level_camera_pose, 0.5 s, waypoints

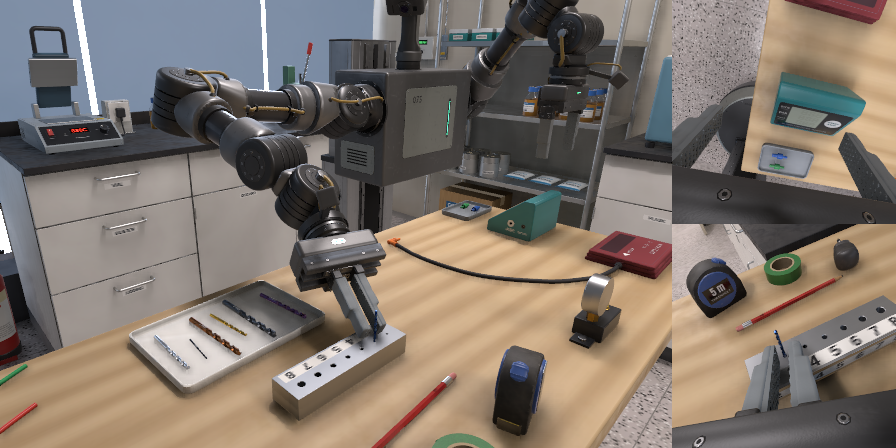R 41 299 474, 39 50 -78, -89 -1 -45, 11. L 437 174 917, 0 100 0, -73 0 -69, 110. Camera 1192, 0 35 94, 100 -1 0
R510575368539550422411499455011 L609544479500600500427500431110

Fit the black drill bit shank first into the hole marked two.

R507570373538555425411498454011
